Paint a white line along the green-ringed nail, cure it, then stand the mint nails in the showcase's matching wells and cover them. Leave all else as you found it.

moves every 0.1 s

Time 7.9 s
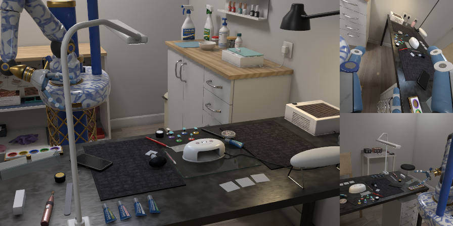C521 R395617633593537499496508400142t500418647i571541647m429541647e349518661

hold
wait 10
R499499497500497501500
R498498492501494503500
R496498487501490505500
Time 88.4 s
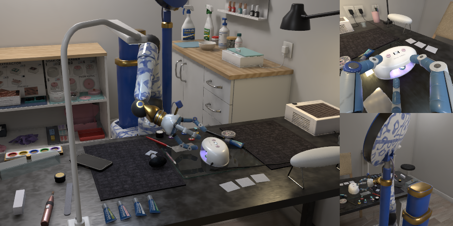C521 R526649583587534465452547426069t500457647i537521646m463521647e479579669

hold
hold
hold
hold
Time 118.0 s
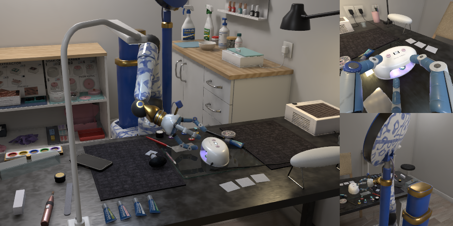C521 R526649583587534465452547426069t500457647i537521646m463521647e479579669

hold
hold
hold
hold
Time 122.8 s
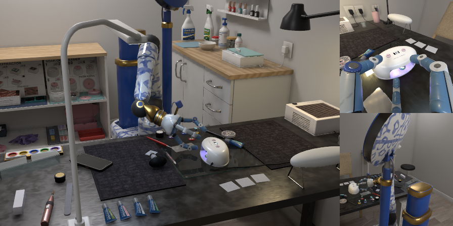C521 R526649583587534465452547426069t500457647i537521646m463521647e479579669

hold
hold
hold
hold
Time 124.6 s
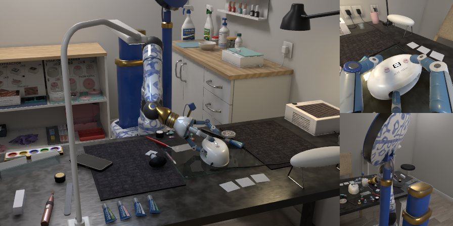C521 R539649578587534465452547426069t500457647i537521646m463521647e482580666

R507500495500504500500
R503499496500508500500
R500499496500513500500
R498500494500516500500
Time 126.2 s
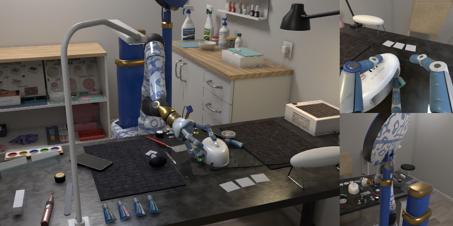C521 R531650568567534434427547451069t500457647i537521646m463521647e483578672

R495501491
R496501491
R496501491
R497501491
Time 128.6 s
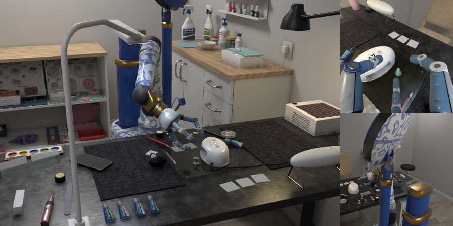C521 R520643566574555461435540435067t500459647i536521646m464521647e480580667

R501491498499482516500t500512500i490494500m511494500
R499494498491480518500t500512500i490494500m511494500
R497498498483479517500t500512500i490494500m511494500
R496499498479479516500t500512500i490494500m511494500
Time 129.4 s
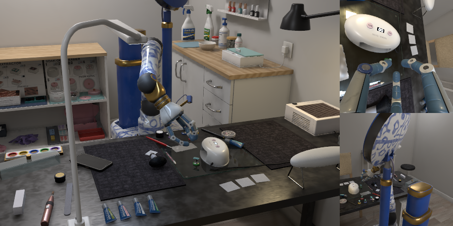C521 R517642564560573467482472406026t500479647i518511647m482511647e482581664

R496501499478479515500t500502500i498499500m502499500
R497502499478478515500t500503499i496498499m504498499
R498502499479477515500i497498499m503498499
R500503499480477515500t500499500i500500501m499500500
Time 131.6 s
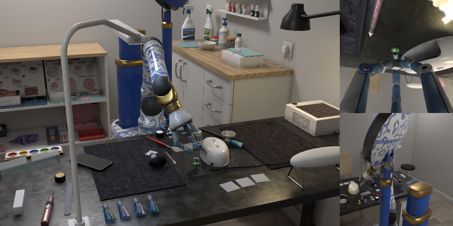C521 R521650564546581464586471543022t500481646i517510647m484509647e481581665

hold
R502505498500502500500
R503510497500504500500
R505515495500505500500
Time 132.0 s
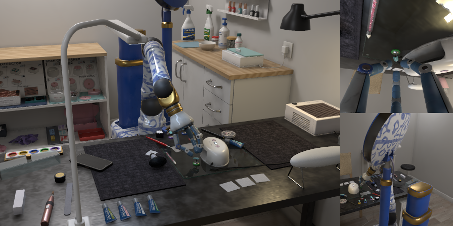C521 R522653563545581462587471540022t500481646i517510647m484509647e482581664

R506516494500505500500
R507515494
R506511495
R503506497
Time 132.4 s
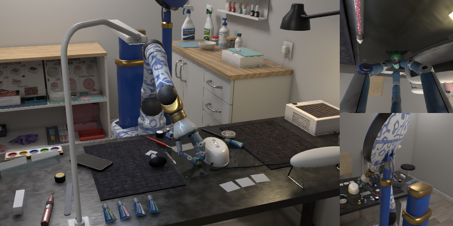C521 R524659560543581461588471537022t500481646i517510647m484509647e483583661

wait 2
Rt500502500i498499500m503499500
Rt500504500i496498500m504498500
Rm504497500
Rt500504500i496498500m504497500
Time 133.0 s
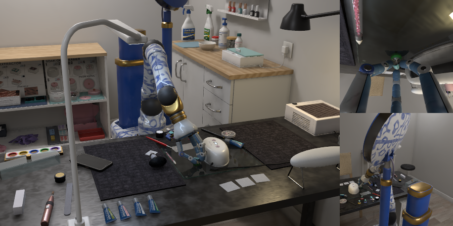C521 R524659560543581460588471537016t500484646i514508647m487508647e483583661

Rt500504501i496497500m505497500
Rt500504501i496497500
Rt500501500i499499499m502499499
Rt500504498i495497497m506497497
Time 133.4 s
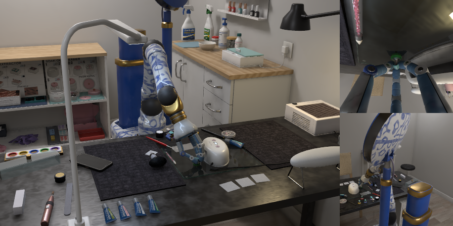C521 R524659560543581460588471537007t500488647i510506647m491505647e483583661

R500499500t500504498i495497498
R500496500
R500491500
R500485500
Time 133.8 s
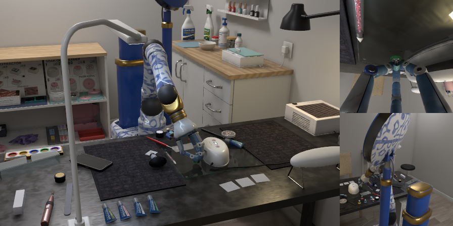C521 R524658561543581460588471536001t500490646i508504646m494503645e483582661

R500482500t500500501i501501501m497502502
R500484500t500501500i497499499m501499500
R500488500t500502499m502499499
R500493500
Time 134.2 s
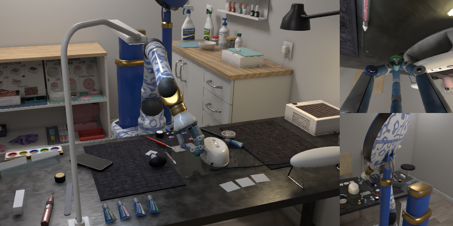C521 R524652561543581460588471536001t500490646i508504646m493504646e483582663

Ri498499499m502499499
Rt500501500
Rm501500500
hold
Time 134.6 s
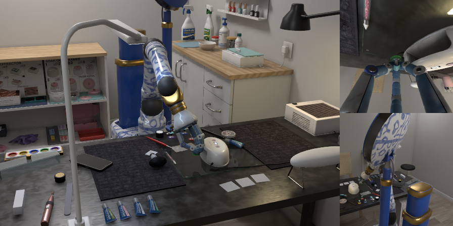C521 R524650561543581460588471536001t500491646i507504646m493504646e483582663

hold
R499494500i499500500m500500499
R496488500t500500499
R482487502500501500500t500500499i500500499m500501500
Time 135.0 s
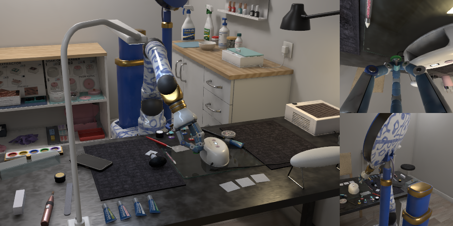C521 R524648561543581460588471536001t500491646i507504646m493504646e483581664

R466490504500503500500t500499500i500500499
R455494506501504499500t500501500i498499499m502499500
R450498506501504499500t500502500i497498499m503498499
R447499506501505500500t500503499
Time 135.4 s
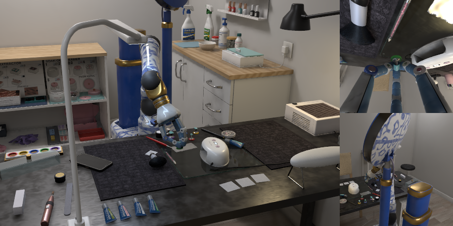C521 R506645563542581459590470532001t500491646i507504646m493504646e478579668

R447499507501505500500m503498498
R448499507502504500500t500501499m502499499
R447499507502504500500i498499499
R448499506501505500500i499500500m501499500
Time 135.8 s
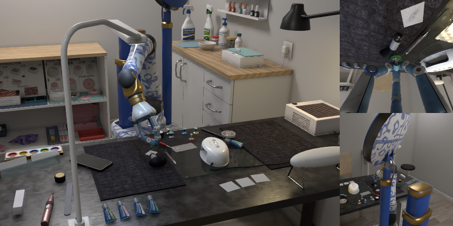C521 R483645566539581457592469525001t500491646i507504646m493504646e474578671

R447500507501505500500t500500501m500500499
R448500507501504500500t500501500
R448500506501504500500m500500499
R448499506501505500500i499500499
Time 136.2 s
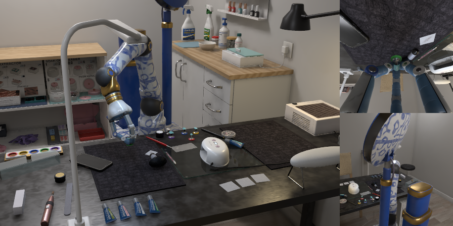C521 R463645569537582456593468519001t500491646i507504646m493504645e469579671

R447499507501505500500t500500499
R447499507501505500500t500499500i500500499
R448500506501504500500t500501500
R448500506501504500500t500502500i498498499m503499500
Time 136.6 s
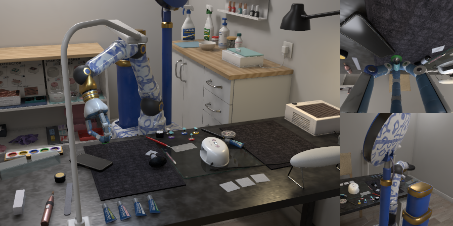C521 R438644573534582454594467512002t500490646i508504646m492504645e462581668

R448500507501505500500t500503499i497498499m503498499
R447500507501505500500
R448500507501505500500t500501499
R448499506501505499500i498499499m502499499
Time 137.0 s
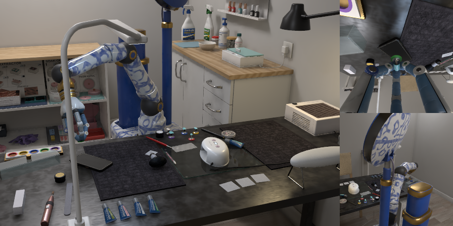C521 R415644576531583454594467504000t500491646i507504646m493504646e452586663

R448499506500505499500m501500500
R448500506500504500500t500501500i499500500m500501500
R449500507501504500500t500500501
R453505506501504500500i500501500
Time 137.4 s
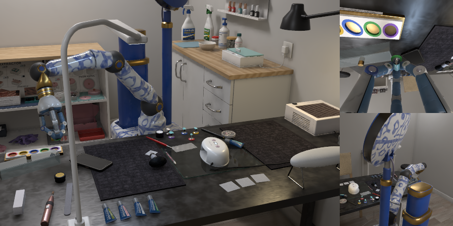C521 R393644580529583453594466498001t500491646i507504646m493504646e438596658

R461509505500504500500
R476512503
R491512501t500500499
R499508500
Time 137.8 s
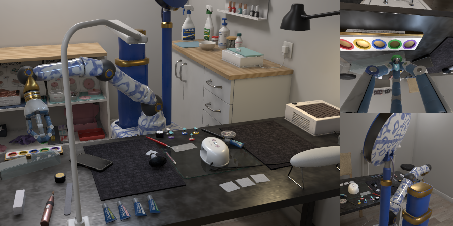C521 R381649581528583452594466495002t500491647i508505646m493505646e431603657

R500503500
hold
Rt500501500i499499500
Ri498499499m501499499
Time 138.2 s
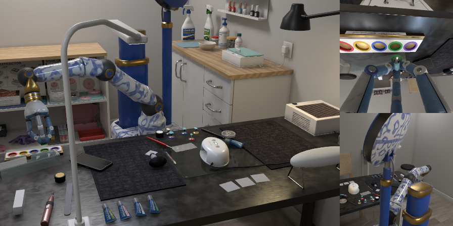C521 R381650581528583452594466495002t500491646i508505646m493505646e431603657

Rt500502500
Rt500501500
Rm502499500
hold
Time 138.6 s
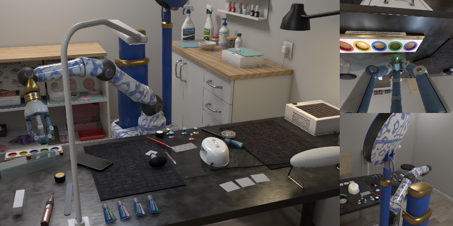C521 R381650581528583452594466495001t500491646i507505646m493504646e431603657

R500500500502501502500i499499500m501499500
R500501500504501503500
R500502501507502506500
R500504501510502508500
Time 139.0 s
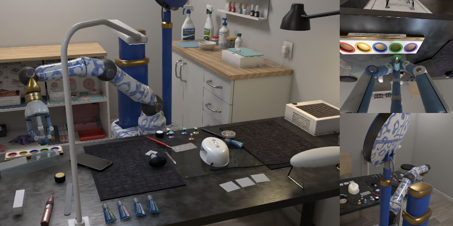C521 R381650581523587457595471491001t500491647i508504647m493504646e433602655

R501507501510502507500
R500510500507501505500
R500511501504501503500e508500493
R501511500
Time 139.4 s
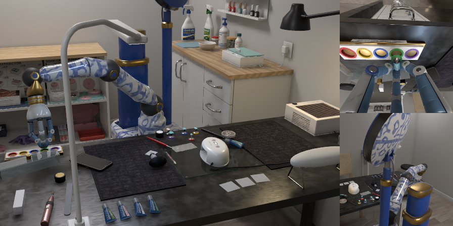C521 R381654582515593466597479486001t500491647i508504647m493504646e436603652

R500507500
hold
hold
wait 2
R500502500
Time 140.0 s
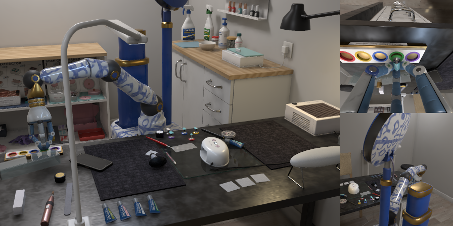C521 R381656582515593466597479486001t500491647i508504647m493504646e437603651

R500504501
R500504501
R500503501t500500499
R500502500t500498500i501501500m499501500
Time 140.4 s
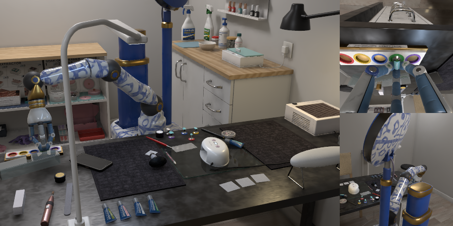C521 R381658582515593466597479486001t500491646i507504647m493504646e437602652

Rt500494500i505503500m495503500
Rt500492500i508505500m492505500
Rt500493500
Rt500493501
